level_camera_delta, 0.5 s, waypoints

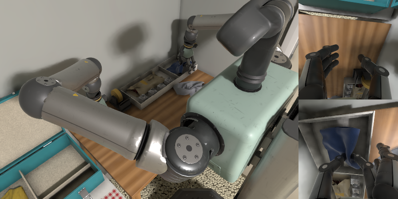R 200 821 1187, -12 99 13, 70 17 -69, 0, tips 0 -10 146, 23 77 145, 0 7 149, -23 78 145. L -250 752 651, -6 100 5, -71 -8 70, 49, tips 0 34 145, 23 -33 147, 0 -32 147, -23 -33 147. Base. Camera 886, -2 69 72, 100 3 0

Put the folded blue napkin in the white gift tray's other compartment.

R500500500500500500553t500474499i500524485m500527498r500523485 L500500500500500500501t500501500i500500500m500500500r500500500 B500500500
